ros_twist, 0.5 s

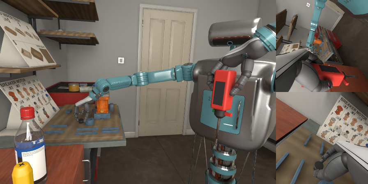R 645 -519 61, 11 7 -99, 73 -68 3, 11, tips 15 29 125, 16 66 126, 7 44 69. L 504 146 324, 39 -11 -91, 21 98 -3, 36, tips 17 -21 124, 21 -72 125, 5 -71 126. Base. Camera 973 330 392, -64 -74 -19, -76 65 3

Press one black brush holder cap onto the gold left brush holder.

right_twist: {linear: {x: -0.100, y: 0.000, z: 0.050}, angular: {x: -0.80, y: 0.62, z: 0.13}}
right_gripper: {position: 0.000}
right_thumb: {thumb_x: 0.000, thumb_y: 0.000, thumb_z: 0.000}
right_index: {index_x: 0.000, index_y: 0.000, index_z: 0.000}
right_middle: {middle_x: 0.000, middle_y: 0.000, middle_z: 0.000}
left_twist: {linear: {x: 0.000, y: 0.000, z: 0.000}, angular: {x: 0.00, y: 0.00, z: 0.00}}
left_gripper: {position: 0.021}
left_thumb: {thumb_x: -0.003, thumb_y: 0.000, thumb_z: 0.000}
left_index: {index_x: 0.000, index_y: 0.000, index_z: 0.000}
left_middle: {middle_x: 0.000, middle_y: 0.000, middle_z: 0.000}
cmd_vel: {linear: {x: 0.000, y: 0.000}, angular: {z: 0.000}}
